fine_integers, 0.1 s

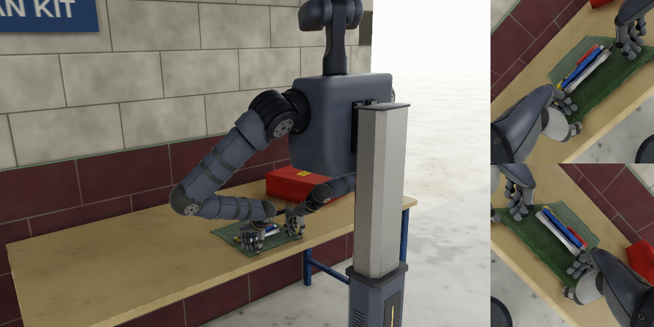R 321 -96 24, 5 1 -100, 98 17 5, 24, tips 15 27 125, 21 66 125, 4 66 125, -12 67 122, -28 70 110. L 332 92 24, 5 -1 -100, -97 22 -5, 23, tips 15 -28 124, 21 -66 125, 4 -66 125, -13 -67 122, -27 -69 109. Base. Camera -714 912 697, 77 -58 -25, -61 -79 -4
32100,-9588,2382,19983,23833,569,2375,1505,2742,12464,2131,6637,12534,434,6595,12515,-1244,6687,12161,-2763,6953,10955,33188,9198,2382,-19419,24263,-650,2327,1492,-2775,12392,2103,-6588,12515,389,-6615,12538,-1269,-6741,12195,-2743,-6903,10913,0,0,0

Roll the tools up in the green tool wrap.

32111,-9590,1835,19985,23834,564,2386,1515,2709,12471,2128,6669,12582,431,6630,12519,-1246,6680,12164,-2749,7026,10953,33194,9197,1831,-19419,24266,-648,2362,1502,-2743,12399,2101,-6607,12519,390,-6555,12479,-1271,-6735,12198,-2742,-6886,10911,1,0,0
